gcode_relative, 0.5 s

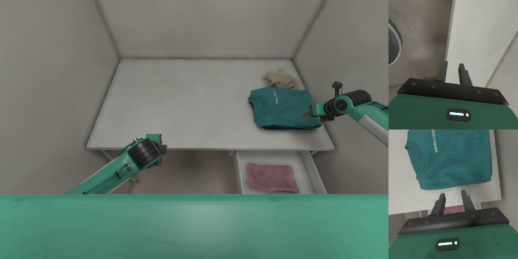R 593 -541 1019, 42 1 -91, 0 -100 -1, 40. L 434 144 1012, 53 1 -85, 85 0 53, 28. Base. Head 0 57. Camera 117 -2 1638, 54 0 -84, 0 -100 0

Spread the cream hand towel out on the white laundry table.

T1 G91 G1 X1.6 Y0.0 Z-1.0
T2 G91 G1 X1.6 Y0.0 Z-0.7
M100 (base) 89.7 0.1 0.1
